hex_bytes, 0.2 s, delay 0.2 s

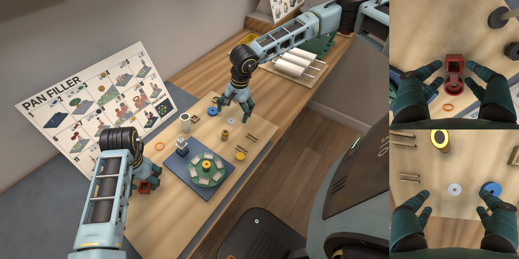R 133 545 502, 0 100 0, -83 0 56, 89, tips 19 -52 131, 19 53 131, -19 54 132, -19 -53 132. L -175 568 235, 0 100 0, -100 0 5, 43, tips 18 30 131, 19 -30 131, -19 -29 131, -19 29 131. Base. Camera 608, -3 79 61, 100 3 0

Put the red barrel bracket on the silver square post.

80080080080080080096B8008A676780075A75D80077F7618008817618027FF807800800800B628007F3800800800800800800800800800800800800800
